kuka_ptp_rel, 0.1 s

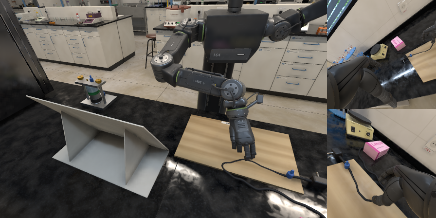R joints 73 25 -80 86 47 -64 70, 617 -21 980, -1 22 -98, 100 2 -1, 40, tips 12 13 105, 20 66 105, 5 65 105, -8 34 55, -18 32 50. L joints -5 118 28 122 100 -65 46, 444 292 1238, 0 0 -100, -100 0 0, 81, tips 13 10 103, 18 -89 104, 3 -90 105, -11 -90 102, -24 -88 86. Torso joints 772. Base. Camera 993 -233 1424, -79 -11 -60, -11 99 -5

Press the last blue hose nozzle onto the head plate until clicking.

R: PTP_REL {A1 0.46, A2 -5.05, A3 -0.23, A4 -6.53, A5 0.75, A6 1.52, A7 -1.48}
R: GRIP(40.0)
